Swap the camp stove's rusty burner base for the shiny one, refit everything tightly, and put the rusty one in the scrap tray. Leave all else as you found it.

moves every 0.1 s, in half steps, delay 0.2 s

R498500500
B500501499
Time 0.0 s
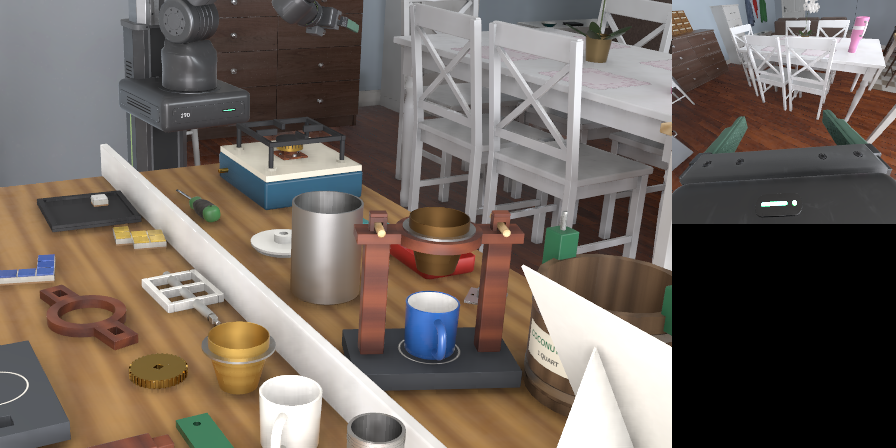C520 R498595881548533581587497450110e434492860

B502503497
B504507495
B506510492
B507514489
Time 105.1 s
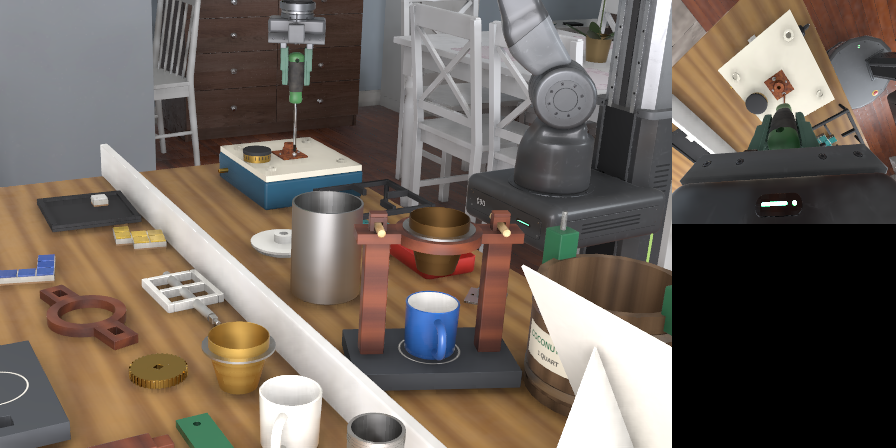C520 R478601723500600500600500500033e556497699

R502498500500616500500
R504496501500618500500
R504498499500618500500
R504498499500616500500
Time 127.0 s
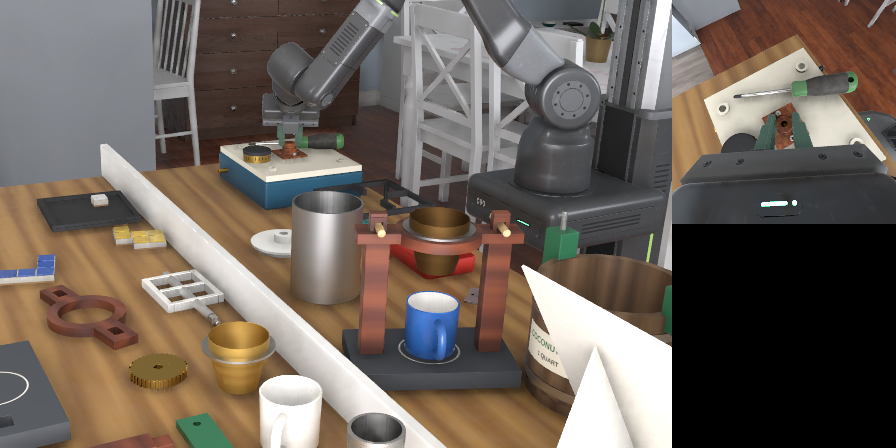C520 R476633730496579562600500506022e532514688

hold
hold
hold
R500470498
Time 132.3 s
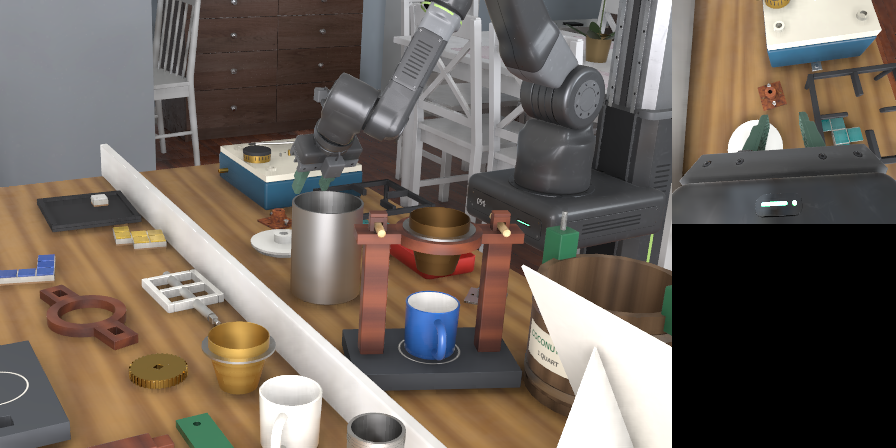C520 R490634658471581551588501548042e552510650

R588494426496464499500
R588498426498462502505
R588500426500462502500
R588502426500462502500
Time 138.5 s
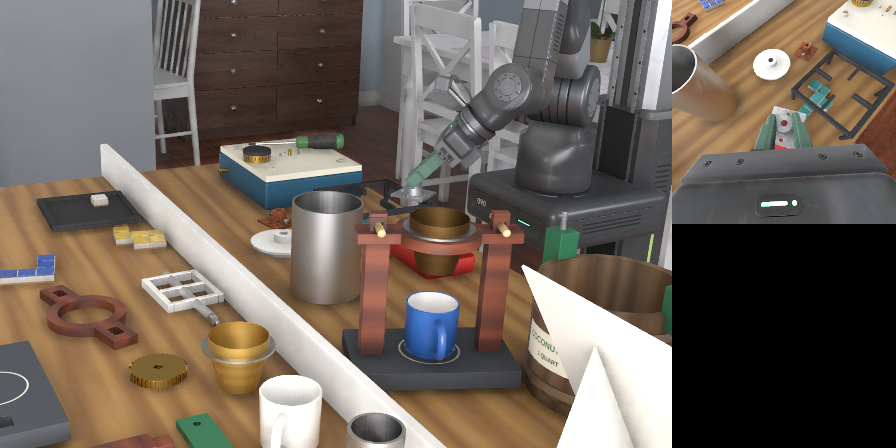C520 R530622641434574516524500597021e584494657

R437494603502516500500
R435496602500518500500
R435496604500518500500
R435496604502516502500
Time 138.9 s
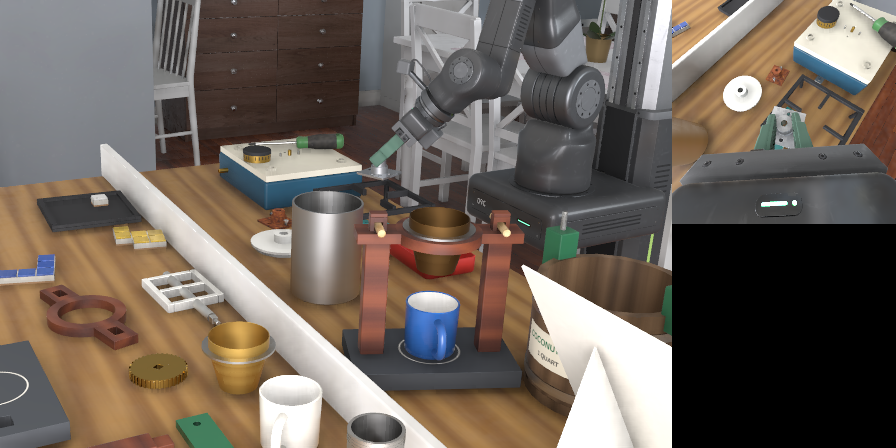C520 R516621664437574524536500593021e575492670

R435498602502516502500
R435498602502516502500
R437498603502516502500
R437498603502516502500
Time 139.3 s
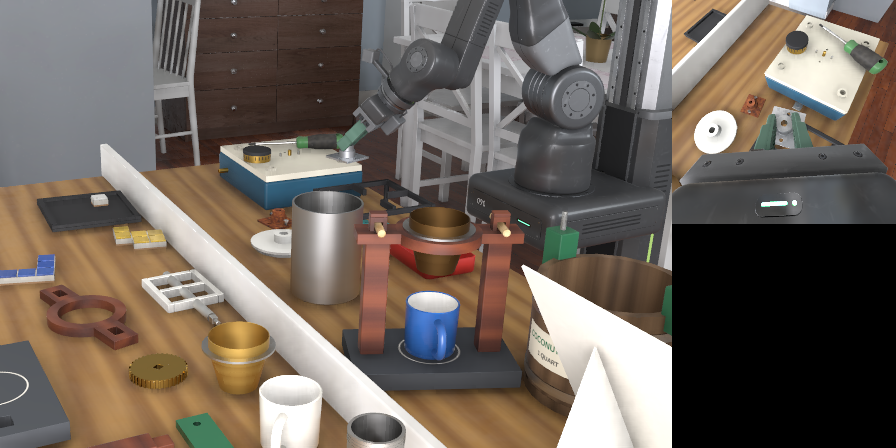C520 R503620683440574531546500589021e567493683

R435498602502518502500
R436498600502516502500
R438498597502516502500
R446502586502514502500
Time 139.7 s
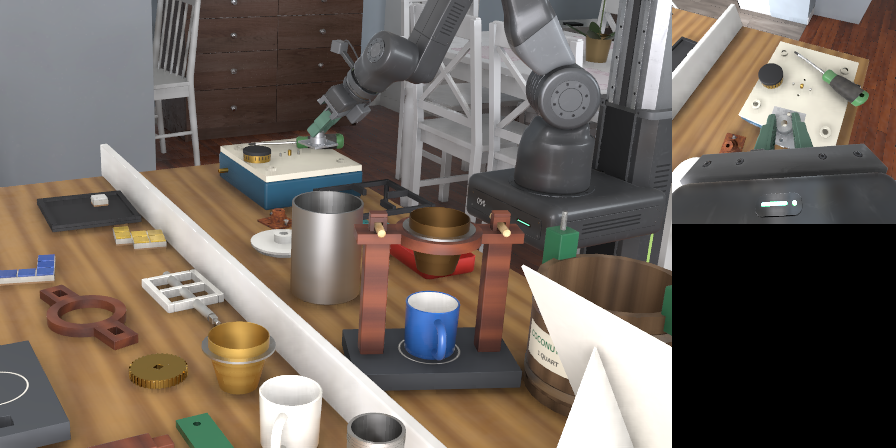C520 R489620706444573539556500583021e559496693

R458508568502512502500
R475520538
R491528515
R498520502
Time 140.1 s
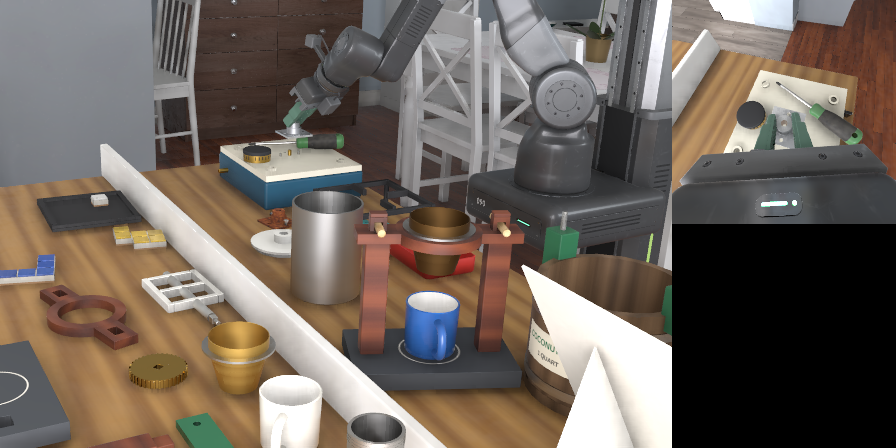C520 R476621728448572546566500575021e551500701

hold
hold
hold
hold
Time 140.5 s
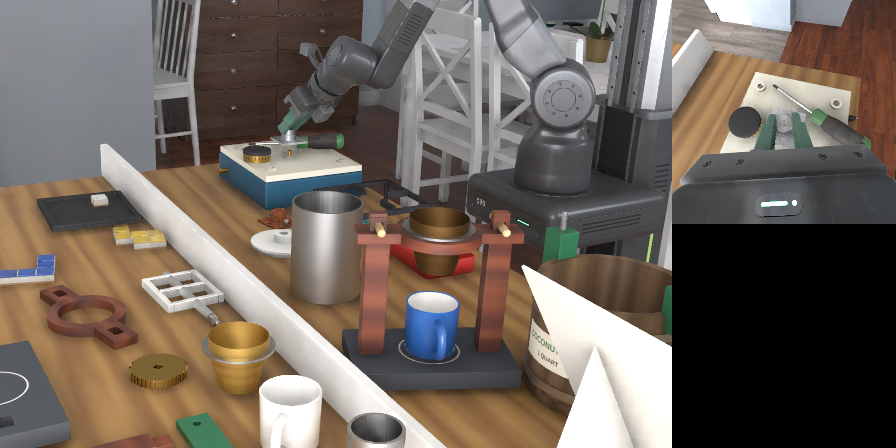C520 R474626730448572546566500575021e547503704

hold
hold
R505498497
hold
R505498497
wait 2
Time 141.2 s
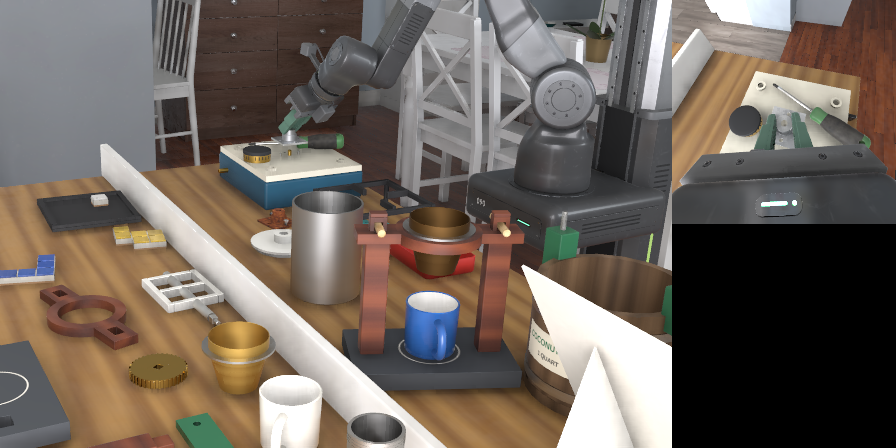C520 R474626730448572546566500575021e547503703

R502512498
R502528498502500500500
R502530500
R502522500
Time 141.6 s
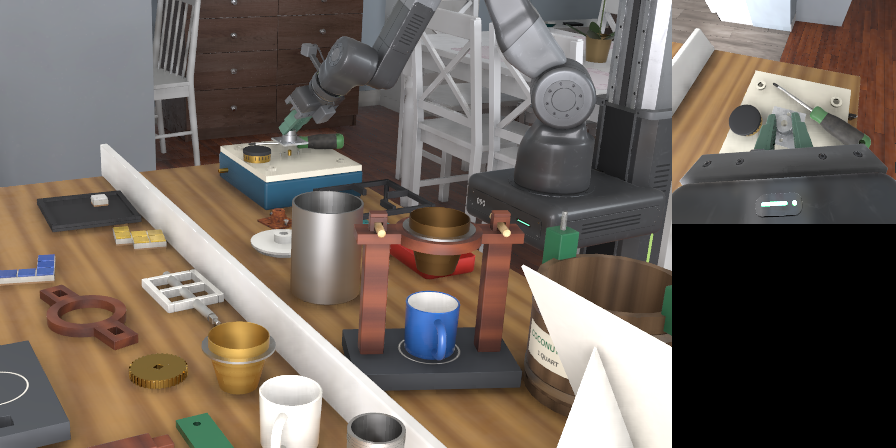C520 R474626729448572546566500575021e546504704

R502518498
R502514498
hold
R502502498
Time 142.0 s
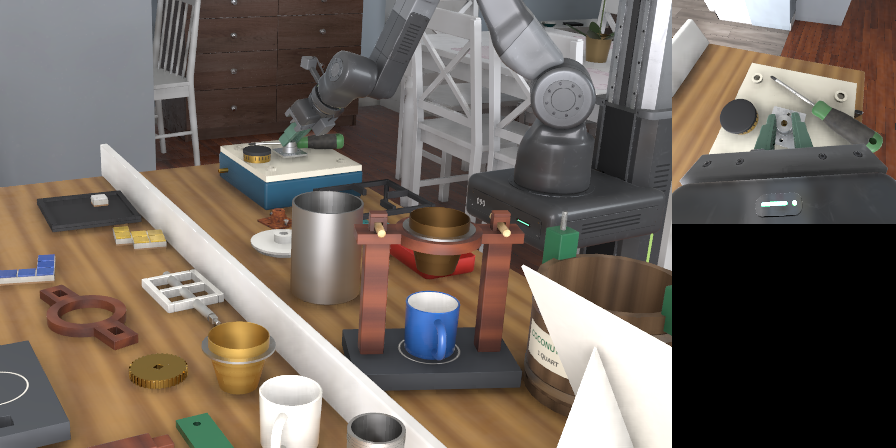C520 R474632729448571547566499575021e541507705

hold
hold
R502498498500500500500
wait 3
R502498500500500500521
hold
hold
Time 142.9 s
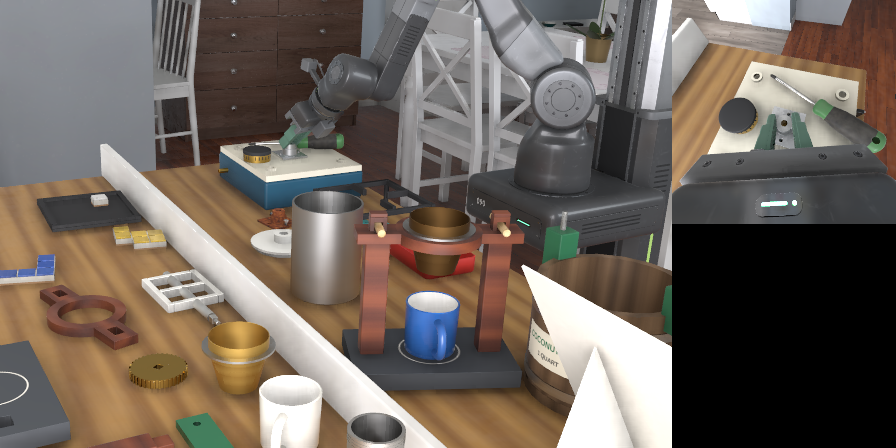C520 R474633729448571547566500575021e541508705

hold
hold
hold
hold
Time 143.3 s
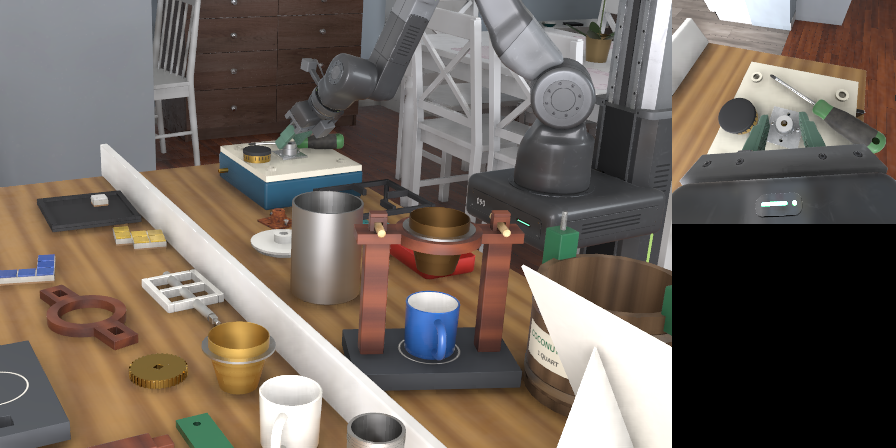C520 R474633730448571547566499575042e541508706

hold
R507478493
R511454486500502500497
R511440472491510503500
R509442461480522509500
R505460460467540514500
R500484464454554518500
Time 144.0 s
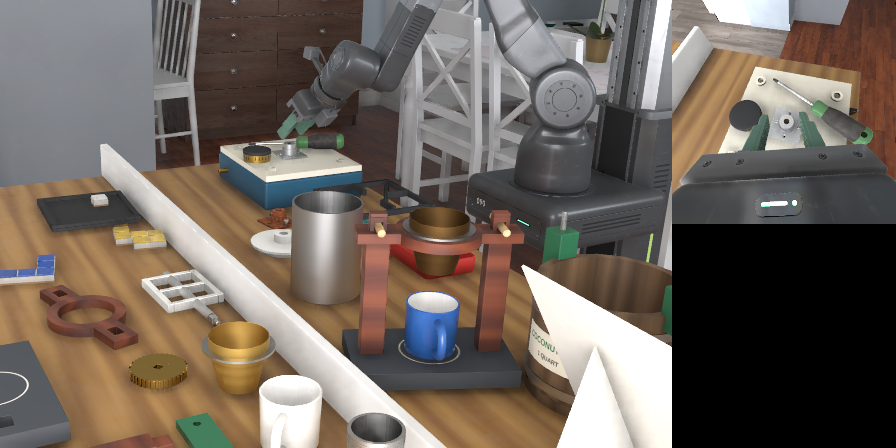C520 R476625726449572547569502573040e547502701

R498498467450562520500
R498500467452564520497
R496500463454566516500
R497502461455568514500
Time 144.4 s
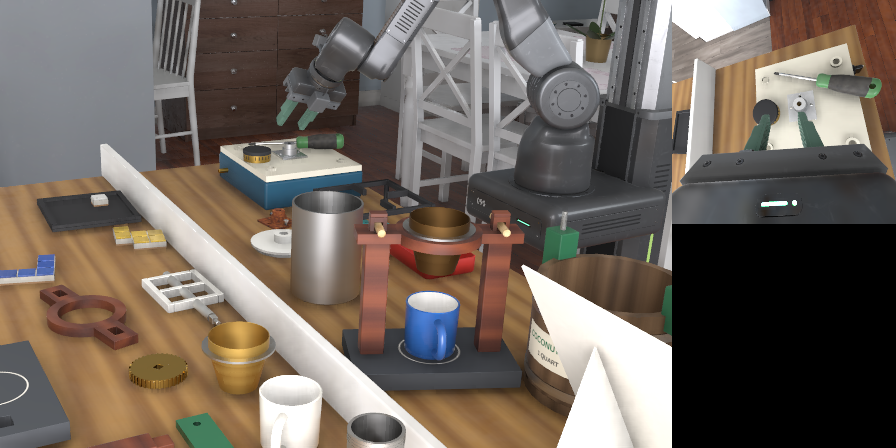C520 R476620718455580541587530539039e553499693

R497504459457570513500
R497502459459572511497
R495502459462572509500
R495504459462572509500
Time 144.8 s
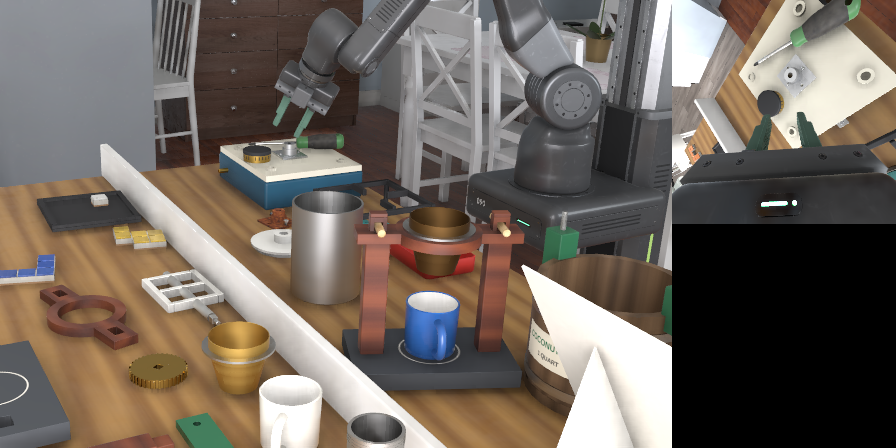C520 R474621710464587533588544480036e553499687

R497506459464574508500
R497508459467574504497
R495510459469576503500
R495512459471576501500
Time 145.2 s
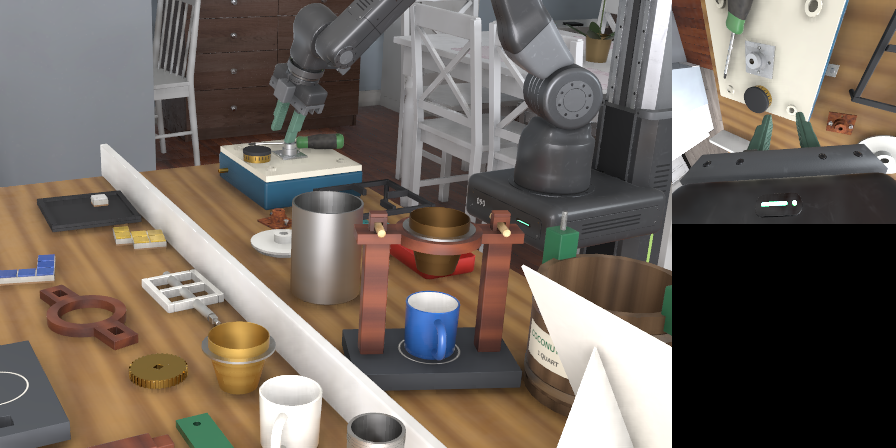C520 R473622702472593525563538432033e551500684

R497516459474576499500
R497522459474578497496
R495528460476578496500
R495536460479578494500
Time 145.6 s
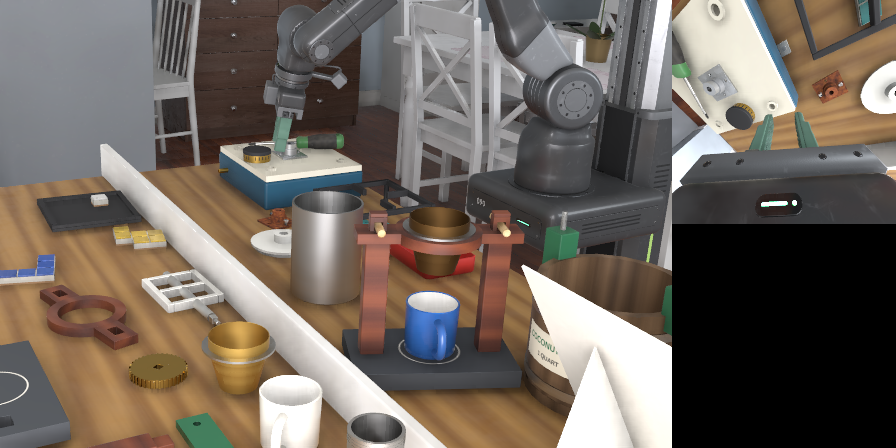C520 R472625692484597516506517402030e547503681

R497540461481578493500
R498542463483576493500
R499548471487560494500
R500552478493542495497
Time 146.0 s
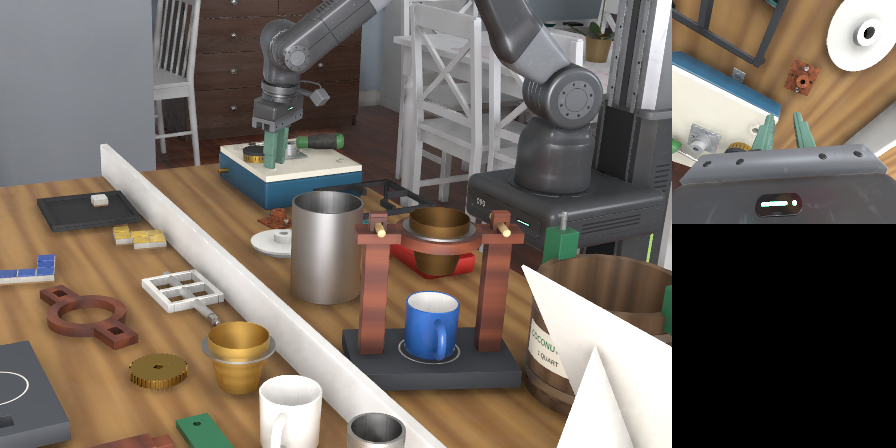C520 R470633683495600506450502413026e539509678

R500548488497522495500
R501538494
R502520500
hold
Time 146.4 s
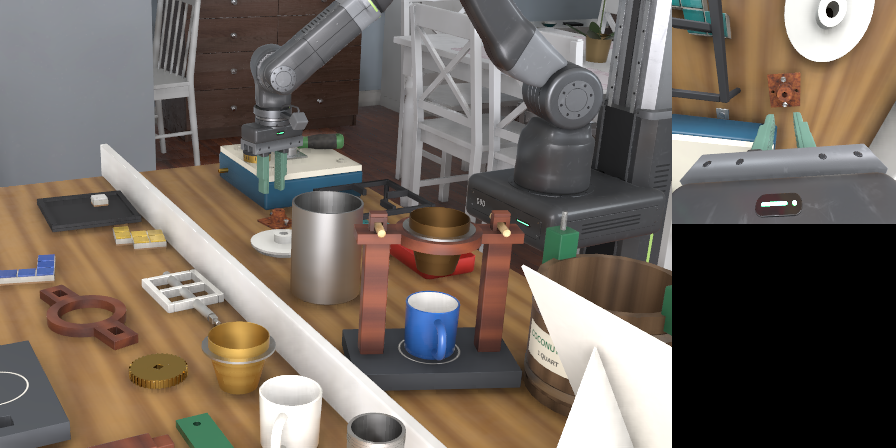C520 R470644678500600501424501435026e532516676

R502498500
hold
hold
R500516498500502502500
